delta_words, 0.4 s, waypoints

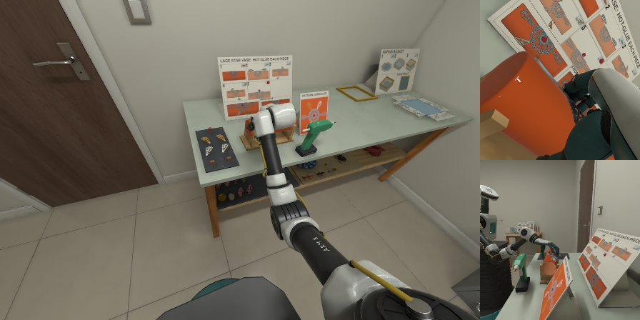R 148 412 606, 22 89 39, -30 -32 90, 73, tips 15 2 124, 21 89 125, 4 90 125, -13 87 122, -26 83 111. Base. Camera 506, 5 73 68, 100 -6 0

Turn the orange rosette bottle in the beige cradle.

R left 2 down 2 away 3 tipnear 19 tipright 7 close 15t501518500i500492500m500494499r500497500l499504498 B500500500
